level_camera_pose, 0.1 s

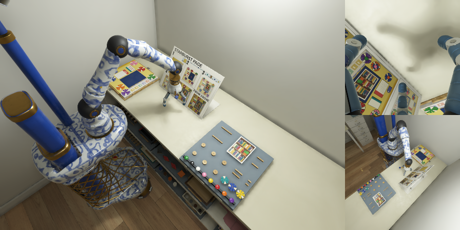R 8 913 836, -3 100 -2, -92 -2 39, 126, tips 0 -71 147, 61 35 146, -61 35 146. Base. Camera 983, 0 79 62, 100 0 0
R502728459497600498408498539126t500500500i500500500m500500500 B500500500

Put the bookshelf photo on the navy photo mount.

R511728452498600498405498532126
